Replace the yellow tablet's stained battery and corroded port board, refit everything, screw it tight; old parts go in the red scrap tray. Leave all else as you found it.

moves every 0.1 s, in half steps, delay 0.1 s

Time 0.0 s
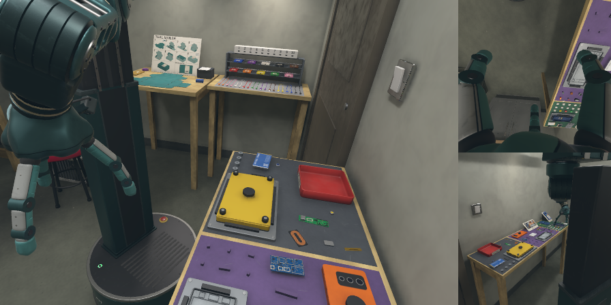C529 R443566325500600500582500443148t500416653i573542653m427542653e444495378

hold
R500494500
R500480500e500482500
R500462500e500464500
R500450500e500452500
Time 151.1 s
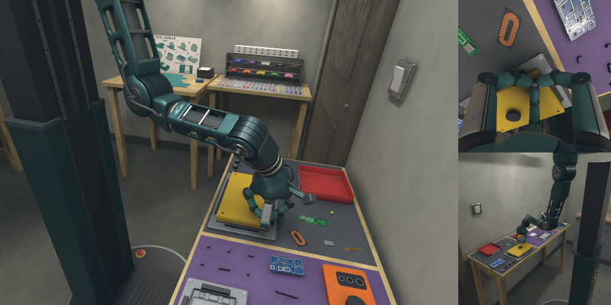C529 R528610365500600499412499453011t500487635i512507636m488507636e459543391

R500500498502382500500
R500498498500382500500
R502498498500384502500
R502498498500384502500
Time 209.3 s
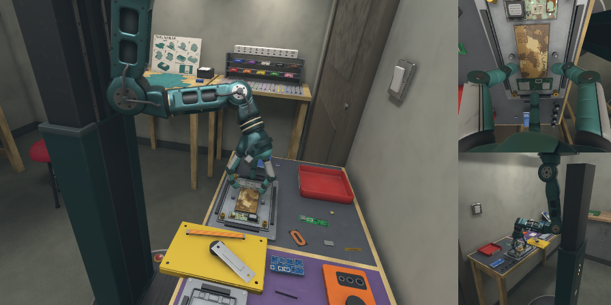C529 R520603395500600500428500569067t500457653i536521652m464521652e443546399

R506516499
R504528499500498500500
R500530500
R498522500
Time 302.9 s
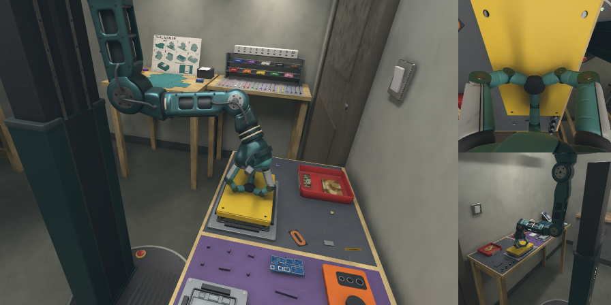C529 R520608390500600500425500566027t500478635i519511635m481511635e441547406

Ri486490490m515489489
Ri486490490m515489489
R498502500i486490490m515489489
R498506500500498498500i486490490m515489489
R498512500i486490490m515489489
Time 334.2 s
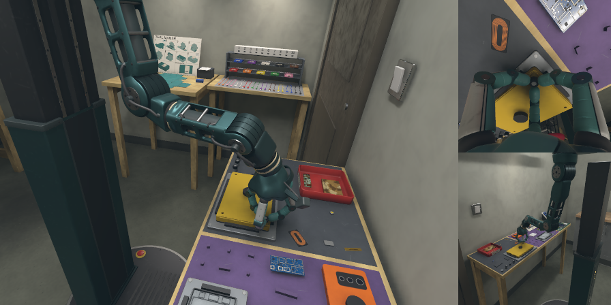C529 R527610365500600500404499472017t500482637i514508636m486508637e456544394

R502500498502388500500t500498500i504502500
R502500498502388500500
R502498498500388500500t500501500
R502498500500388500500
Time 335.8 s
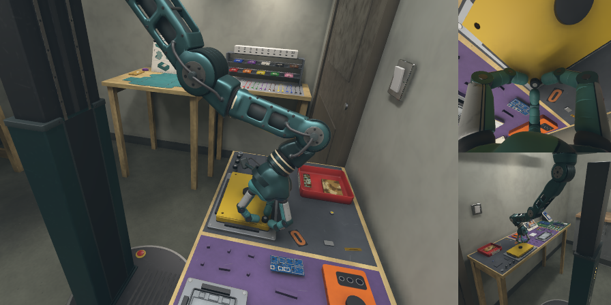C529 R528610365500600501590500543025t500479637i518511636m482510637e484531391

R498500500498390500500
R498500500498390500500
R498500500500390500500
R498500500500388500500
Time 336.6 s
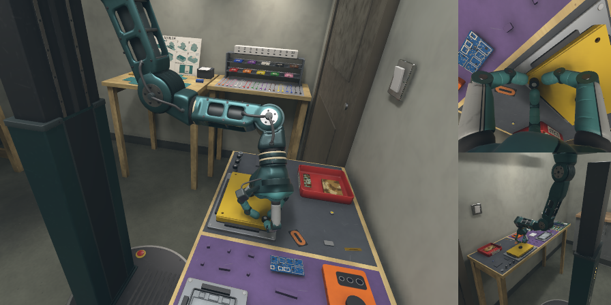C529 R528610365499600500455499589025t500479637i518511636m482510637e457545400

R500500498500404498500
R502500498498438498500
R500500498498474498500
R500500500500496500500
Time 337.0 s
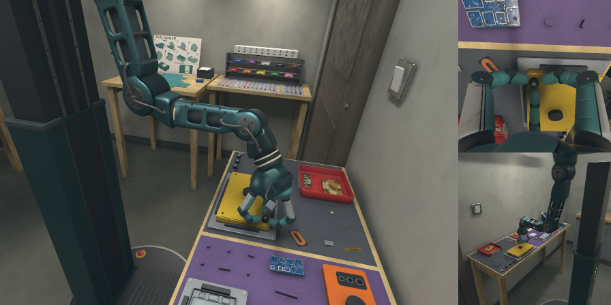C529 R528610364500600499420501560025t500479637i518511636m482510637e452546400

hold
Rt500502500i498499500m502499500
Rt500505500i496498500m505497500
Ri496498500
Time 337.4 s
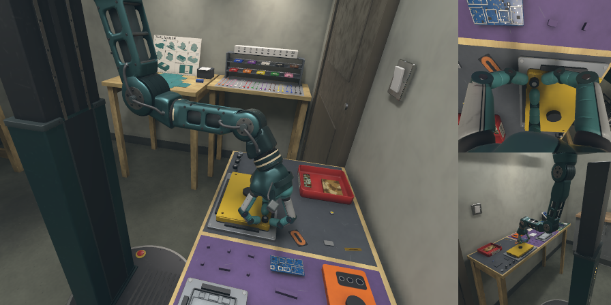C529 R528610365500600500420500560023t500480636i518510636m483510637e452546400

Rt500504500i496497500m505497500
Rt500504500i496497500m505497500
Rt500499500i496497500m501500500
Ri496497500m500500499
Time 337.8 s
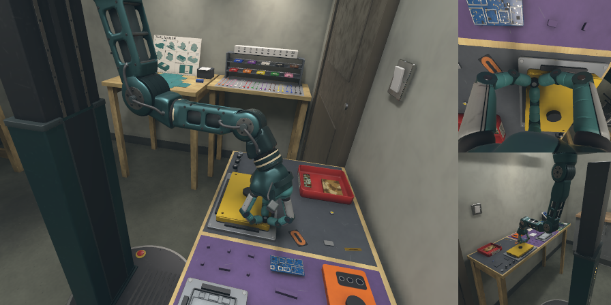C529 R528610365500600500420500560013t500485637i513507637m487507638e453546400

Rt500505496i494496495m508495494
Rt500511493i488493489m515492489
Rt500512493i487492488m516491488
R502500500500504500500
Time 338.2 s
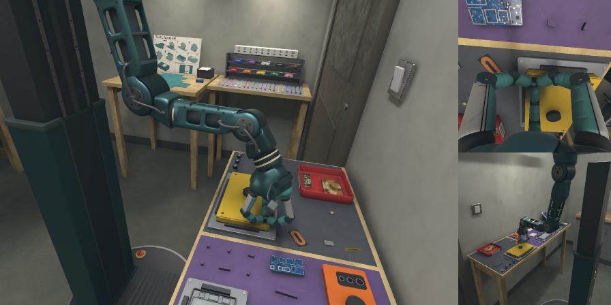C529 R528610365500600500420500560010t500485636i511506636m488507636e452546400

R500500500500536500500
R500502500500574500500t500512492i485492487m517490486
R500502500500596502500i486492488m516491487
R500502500500604502500t500513491i484491486m518490484
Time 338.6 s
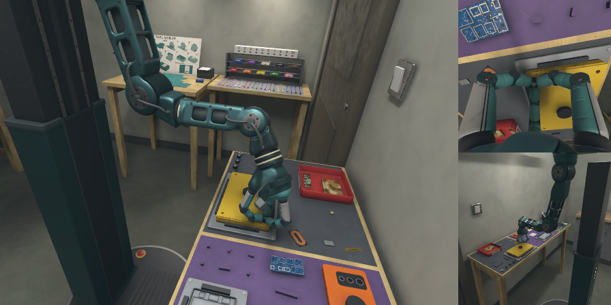C529 R528610365500600500461500592010t500486636i511506636m488507636e457545400

R500502500500606500500t500514490i483490484m520489482
R500502500500606500500t500515489i482490483m521488481
R500502498500606500500
R500500498500606502500
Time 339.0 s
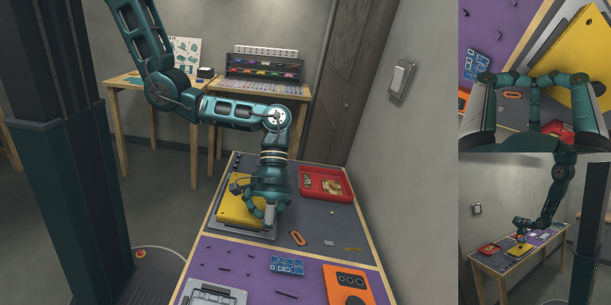C529 R528610365500600500527500596010t500486636i511506636m488507636e469540398

R500500498500606502500
R498502498500606500500
R498502498500606500500
R498500498502606500500
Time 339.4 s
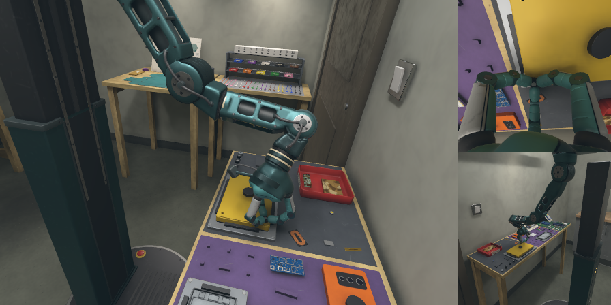C529 R528610365500600499590500543010t500486636i511506636m488507636e483532392

R498500498502608500500
R498500498502608500500
R496500499502606500500
R496500501502606500500
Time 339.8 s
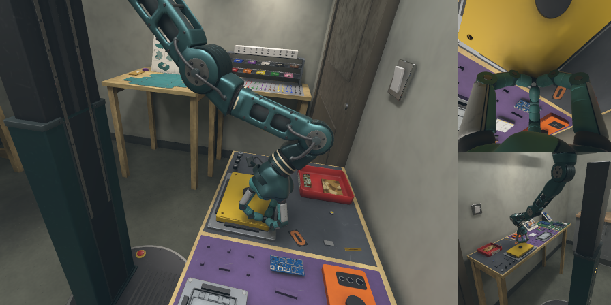C529 R528610364500600499598500478010t500486636i511506636m488507637e489525384

R496500501502608500500
R496502501502608498500
R496502501502608498500
R496502501502608498500
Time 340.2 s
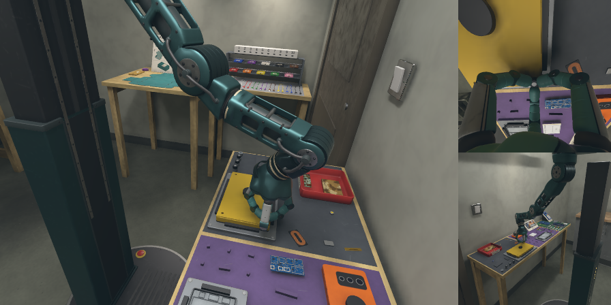C529 R528610364499600499556500417010t500486636i512507636m489506636e484528380

R498502502502608498500
R498502502502606498500i480489482m521489481
R498502502502576498500i480489482m520490481
R500504502m520490481
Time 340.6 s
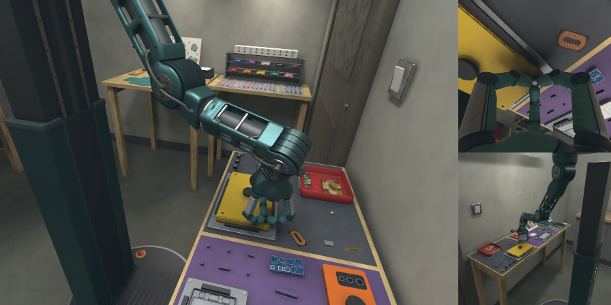C529 R528609364499600500492500400010t500486636i513507637m489506636e473535382

Ri479489482m520490482
Ri479489482m520490482
Rt500512491i482490485m518492485
R500504502500498498500t500505497i492496495m508496495
R500504502500492498500t500499500i499500500m500500501
R500504502500474498500i501500500m499501500
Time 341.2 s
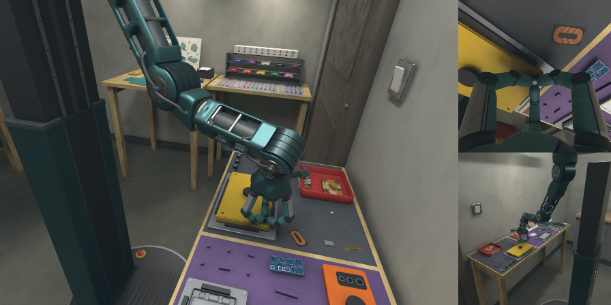C529 R528609364500600500491500400010t500486636i513507637m489506636e473535382

R500506502500454498500t500498500i502501500m498501500
R502506502500428500500t500497500i502501500m497502500
R502504502500406500500t500495500i504502500m495503500
R502500502500396498500t500495500i504502500m494503500
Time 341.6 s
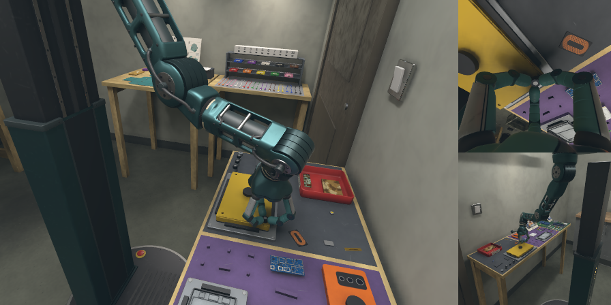C529 R527610364500600500539500408018t500483636i516509637m486508636e481530380

R502498500500394500500
R502498502500392500500i501501500
R502498502500392500500t500500501
R500500502500394500500
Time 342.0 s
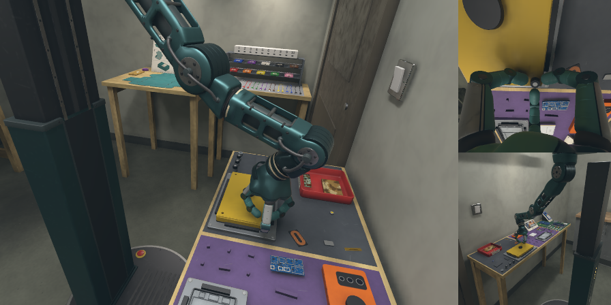C529 R528610365500600500588500452025t500479636i518511637m482510636e489525382

R500498500500394500500
R500500500500392500500
R498500500498392500500
R498500502498392500500
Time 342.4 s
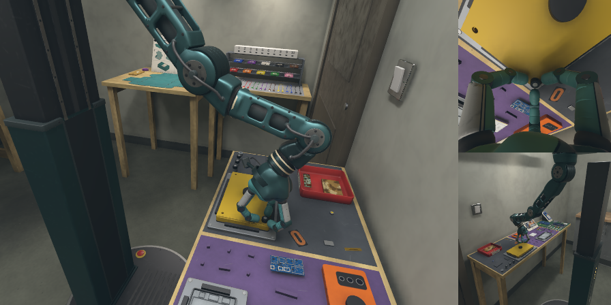C529 R528610364500600501596499527025t500480637i518511637m482510636e485530390

R498500502498394500500
R500500500500394500500
R498500500500392500500
R498500500500392500500
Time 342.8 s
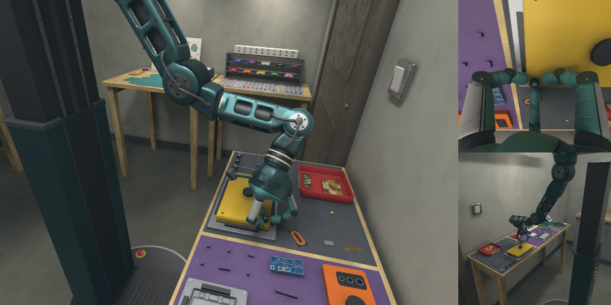C529 R528610364500600500550500587025t500480637i518511637m482510636e473539397

R498500500498396500500
R498488500498428500500
R498474502500468500500
R497468523500484500500
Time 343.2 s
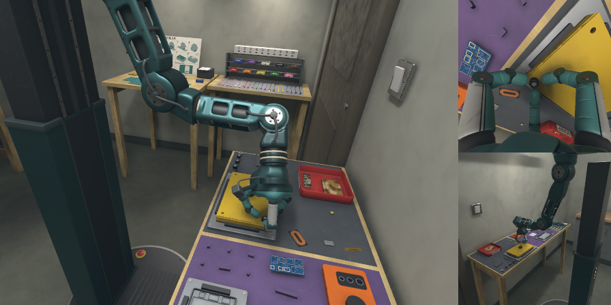C529 R528608365499600500491500600025t500480637i518511637m482510636e463543399

R492472551500478500500
R487484574500470500500
R486494585502466500500
R486500589502462500500
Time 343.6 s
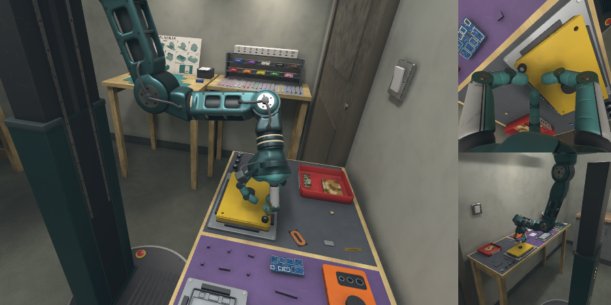C529 R526603376500600499474501597025t500480637i518511637m482510636e455545404

R488500588500462500500
R488500588500462500500
R488500588502462500500
R486502589502462500500
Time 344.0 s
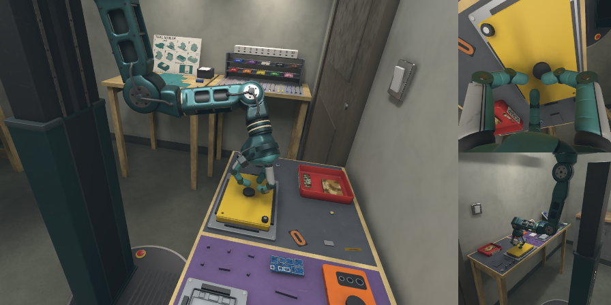C529 R523603394500600499449501586025t500480637i518511637m482510636e447547407

R486500589502462500500
R488500586502462500500
R488500586502462502500
R488500586500462502500
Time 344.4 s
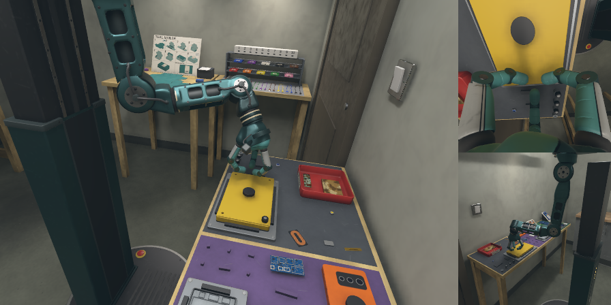C529 R520603415500600499425501566025t500480637i518511637m482510636e444547409

R488500588500462500500
R486500589502462500500
R486500589502464500500
R488502586502462500500
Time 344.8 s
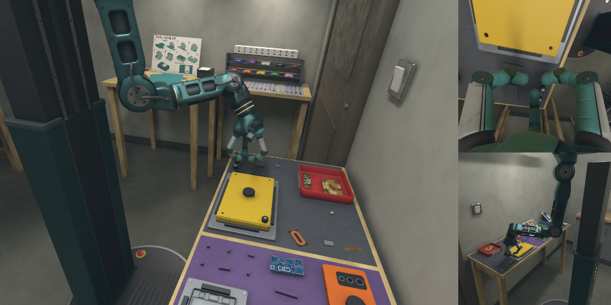C529 R518603431500600499411501546025t500480637i518511637m482510636e443547410

R488506586502462502500
R490528570502470502500
R494552550502480500500
R497556525500490500500
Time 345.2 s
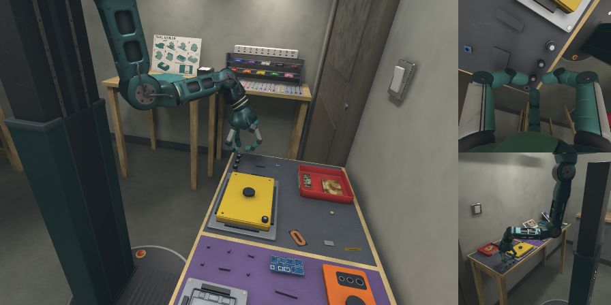C529 R516607447500600499403500523025t500480637i518511637m482510636e445547413

R498544509500496500500
R500524500
R500508498502500500500
hold
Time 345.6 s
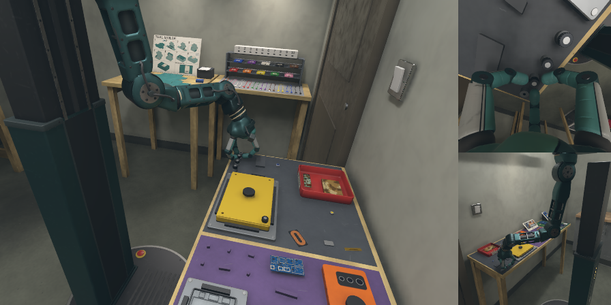C529 R515615450500600499402500520025t500480637i518511637m482510636e446547414

hold
R500500500t500502500i498499500m501499500
Rt500505500i495497500m504498500
Rt500505500
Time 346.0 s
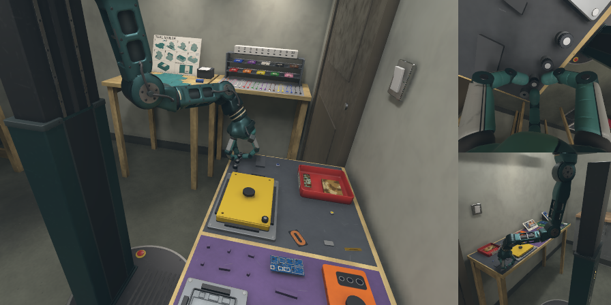C529 R515615450500600500402500520019t500483637i516509637m484509636e446547414

Rt500505500i495497500m504498500
Rt500504500i495497500m504498500
Rt500499499i499500499m504498500
Rt500498499i500500499m502499500
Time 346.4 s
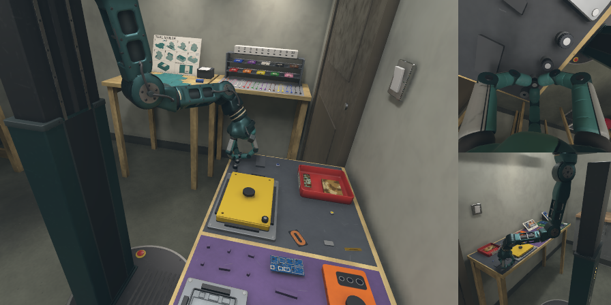C529 R515615449500600500402500520013t500485637i513507638m487507637e446547414

Rt500503497i495497496m503498497
Rt500507497i491495495m506497495
Ri492496495
Ri492495495m506496496
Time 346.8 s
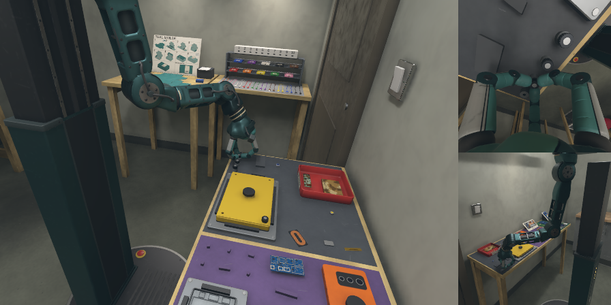C529 R515615450500600500402500520011t500486636i512507636m488507636e446547414

R500492500t500505497
R500482500
R501460496
R504440491
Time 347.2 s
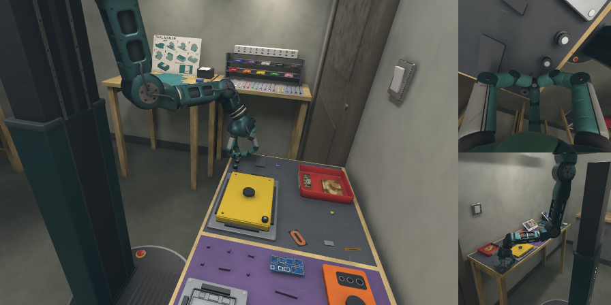C529 R515609449500600500402500520011t500486636i512507636m488507636e445547413

R519444465
R535464435t500506496
R545484415t500505497i492496495
R550494407500498500500i492496495
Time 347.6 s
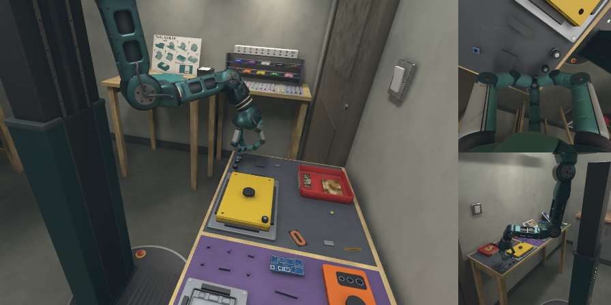C529 R523602436500600500402500520011t500486636i512507636m488507636e446547411

R550500407i492496495
R550500407
R548500410t500506496i491496494m507496496
R547500412i491496494
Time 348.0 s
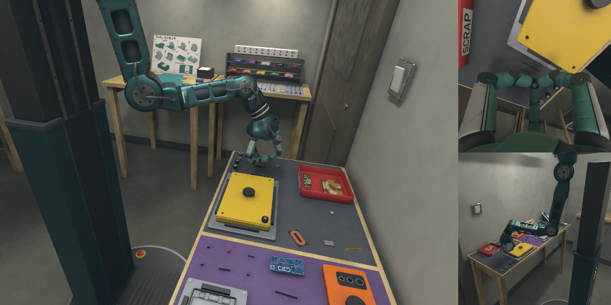C529 R533602416500600500402500519011t500486636i512507636m488507636e450546409

R535512435498498498500t500505497i492496495m506497497
R521524463i492496495
R507522486i492496495m506497496
R501510496500500500500i492496495
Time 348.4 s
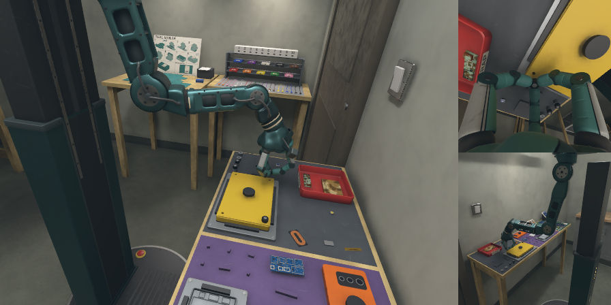C529 R537606409500600500402500519011t500486636i512507636m488507636e454546408

Ri491496495m506497496
Ri491497494
Ri491497494
R500508500i491497494m506497496
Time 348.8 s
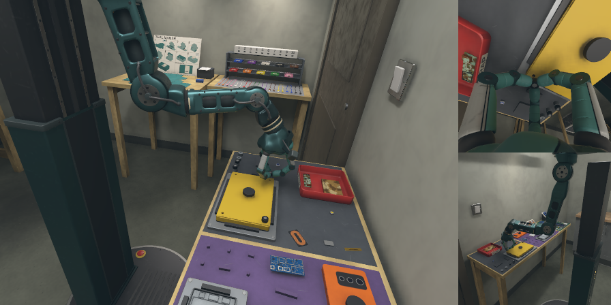C529 R537606409500600500402500519011t500486636i512507636m488507636e454546408

R500518500i491497494m506497496
R502520500i491497494m506497496
R502516500i491497494m506497496
Ri491497495
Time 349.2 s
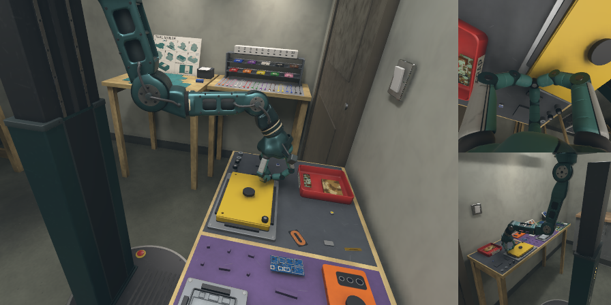C529 R537610409500600500402500519011t500486636i512507636m488507636e454546408

Ri491497495m506497497
Ri491497495m506497497
Rt500506496i491497494m506497496
R500502500500502500500i491497494m506497496
R500502500500520500500i491497494m506497496
R500500500500542500500i491497494m506497496
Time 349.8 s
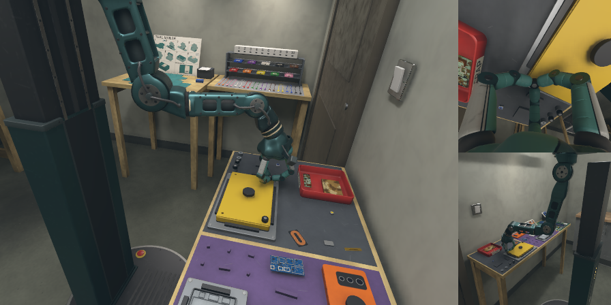C529 R537610409500600500404500528011t500486636i512507636m488507636e455546408

R498502500500572500500i491497495m506497497
R498502500500596500500i491498495m506497497
R500502500500610500500i490497494m507497496
R500500500500612500500t500507495i489497493m508496495
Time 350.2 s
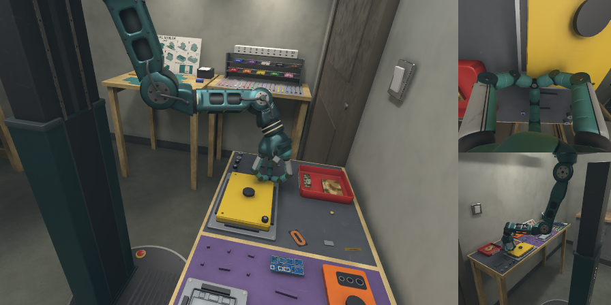C529 R537610409500600500435500576011t500486636i512507636m488507636e461544411

R500500500500612500500t500508494i488496492m509496494
R500500500498612500500i488496492m509496494
R500500500498612502500t500508495i488496492m509496494
R500500500500612502500i488496492m509496494
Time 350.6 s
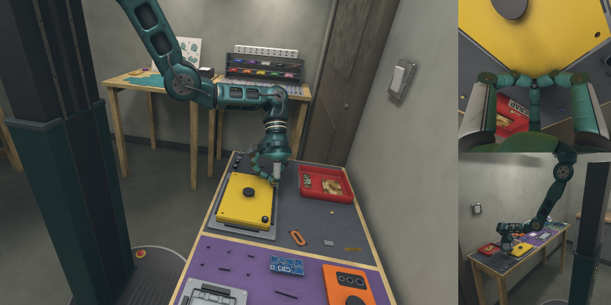C529 R537610409500600500520500598011t500486636i512507636m488507636e476537414

R500500500500612500500i488496493m509496495
R500500500500612500500i488496493m509496495
R500500498500612500500i488496493m509496495
R500500498500614500500i488496492m509496494
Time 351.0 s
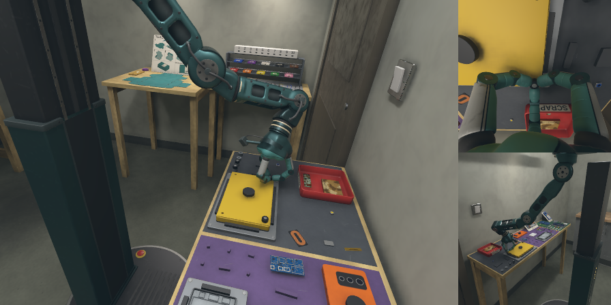C529 R537610409500600500579500562011t500486636i512507636m488507636e490528413

R500500498500612500500i488496492m509496494
R500500498500612502500i488496492m509496494
R500500498500612500500i488497492m509496494
R500500498500612500500i488497492m509496494
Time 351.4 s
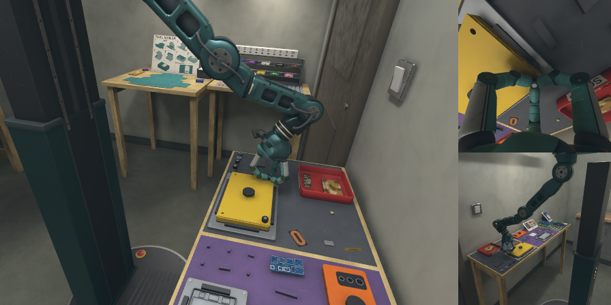C529 R537610409500600500599500486011t500486636i512507636m488507636e495524406

R500500498500612500500i488497492m509496494
R500500498500612500500i488497492m509496494
R500500500500614498500i488497492m509496494
R500500500500612498500i488497492m509496494
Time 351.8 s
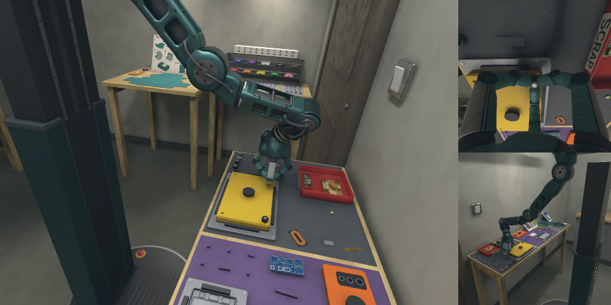C529 R537610409499600500549500413011t500486636i512507636m488507636e485532401

R500500498500612498500i488497492m509496494
R500500500500612498500i487497492m509496494
R500500500500614498500i487497492m509496494
R498500500500614498500i487497492m509496494
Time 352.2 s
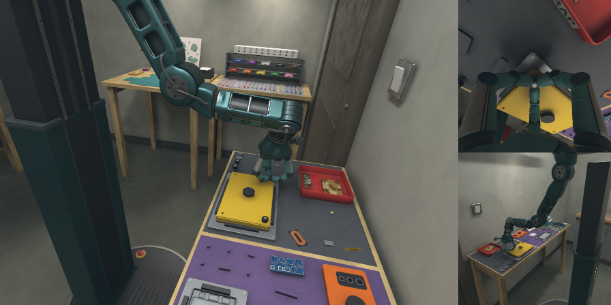C529 R537610409499600500482500402011t500486636i512507636m488507636e470540401

R498500500498614498500i487497492m509496494
R498500500498612498500i487497492m509496494
R498500500498608498500t500507495i487497492m509496495
R498500500498602498500i487497492m509496494
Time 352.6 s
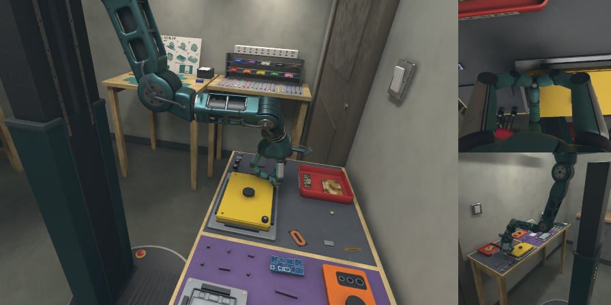C529 R537610409498600500417499445011t500486636i512507636m488507636e458545405

R500500500499578496500i487497492m509496494
R500500500499540496500i487497492m509496494
Ri487497492m509496494
Ri487497492m509496494
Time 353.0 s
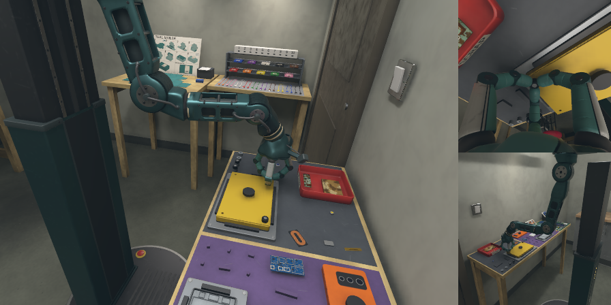C529 R537610409500600501403500478011t500486636i512507636m488507636e454546406

Ri488497493m509497495
R500500500498496498500t500503498i494499497m505498498
R500500500498490498500t500499500i499500500m501500500
R500500500500478500500i501500500m499500500
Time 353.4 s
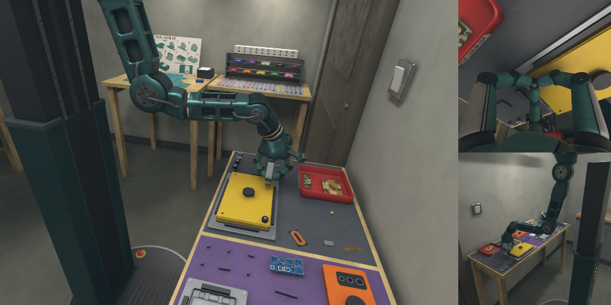C529 R537610409500600500403500474012t500485636i512507637m488507636e454546406

R500500500500460500500t500499500i501501500m498501500
R500502500500436500500t500498500i502501500m498501500
R500502500500410500500t500497500i502501500m497501500
R500500500500394500500t500495500i505503500m496502500
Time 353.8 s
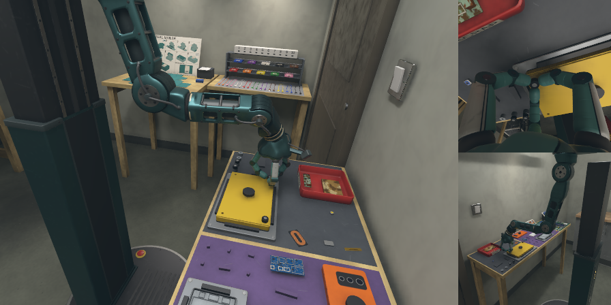C529 R537611409500600500423500436017t500483636i514508637m486508636e458545404

R502498498500390500500
R503498497500390500500t500498500
R504498499502388500500i501500500
R502498502502388500500
